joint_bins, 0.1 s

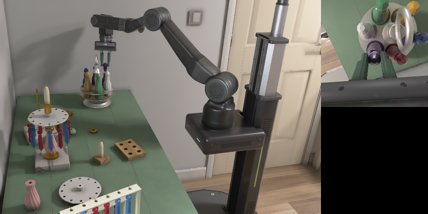R joints 49 62 31 13 95 58, 498 -527 215, 7 25 -97, 96 -29 0, 23. Torso joints 449. Base. Camera 785 1353 867, -28 -86 -43, -96 29 6

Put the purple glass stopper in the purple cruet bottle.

128 128 131 128 125 127 0 128 128 128 128
